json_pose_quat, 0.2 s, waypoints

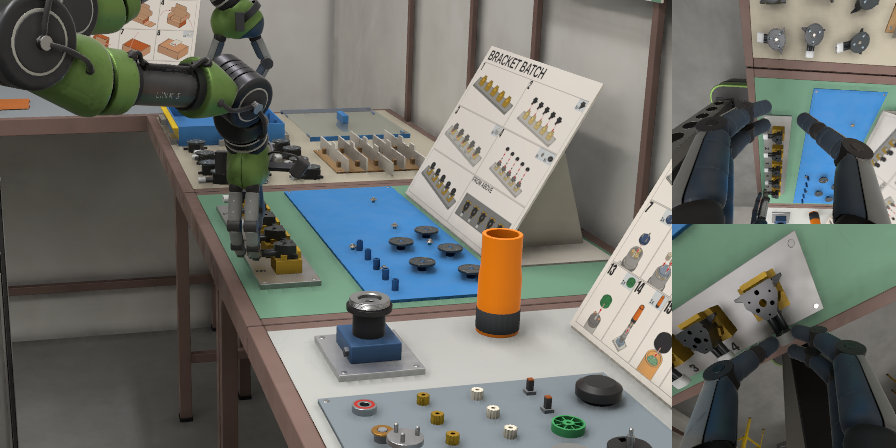R 272 -47 844, 1 -6 -100, -39 -92 5, 11, tips 0 -14 144, 12 16 146, -12 11 144. L 331 400 991, 0 0 -100, 100 -4 0, 28, tips 0 23 145, 12 -22 147, -12 -22 147. Base. Camera 13 -1514 1311, 24 93 -28, 97 -25 2
{"right": {"position": [0.272, -0.047, 0.844], "rotation": [0.027, 0.980, -0.197, 0.008], "gripper": 0.011, "thumb": [0.000, -0.014, 0.144], "index": [0.012, 0.016, 0.146], "middle": [-0.012, 0.011, 0.144]}, "left": {"position": [0.331, 0.400, 0.991], "rotation": [0.003, 0.721, 0.693, 0.000], "gripper": 0.028, "thumb": [0.000, 0.023, 0.145], "index": [0.012, -0.022, 0.147], "middle": [-0.012, -0.022, 0.147]}, "base": [0.000, 0.000, 0.000]}

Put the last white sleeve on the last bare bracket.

{"right": {"position": [0.279, -0.047, 0.844], "rotation": [0.029, 0.981, -0.193, 0.011], "gripper": 0.000, "thumb": [0.000, -0.011, 0.142], "index": [0.012, 0.009, 0.144], "middle": [-0.012, 0.010, 0.144]}, "left": {"rotation": [0.002, 0.724, 0.690, 0.001], "gripper": 0.027, "thumb": [0.000, 0.022, 0.145], "index": [0.012, -0.022, 0.146], "middle": [-0.012, -0.021, 0.146]}}
